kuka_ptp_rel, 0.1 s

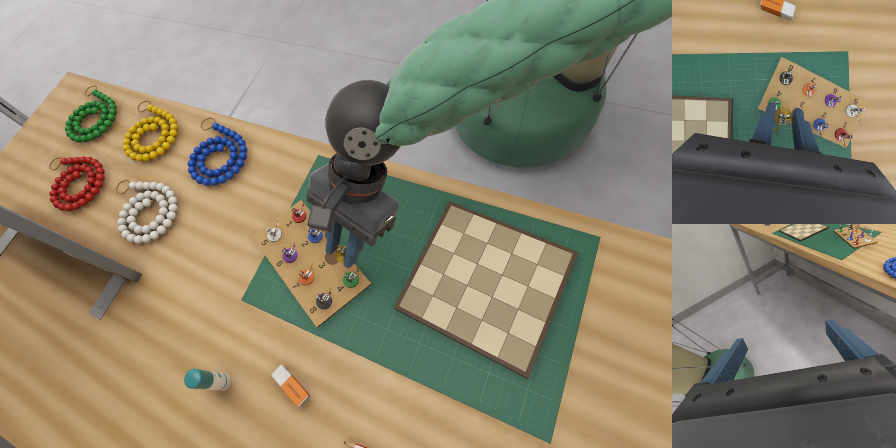R joints 42 27 -24 118 -83 88 -37, 654 -40 144, -12 85 -52, 98 20 8, 110. L joints -42 127 20 91 -86 47 58, 865 638 82, 39 23 -89, 49 -87 0, 24. Torso joints 521. Camera 848 858 607, 2 -45 -89, -92 34 -19

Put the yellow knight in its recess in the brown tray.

L: PTP_REL {A1 -0.82, A2 0.80, A3 0.32, A4 -0.34, A5 0.16, A6 -0.36, A7 0.56}
L: GRIP(21.5)
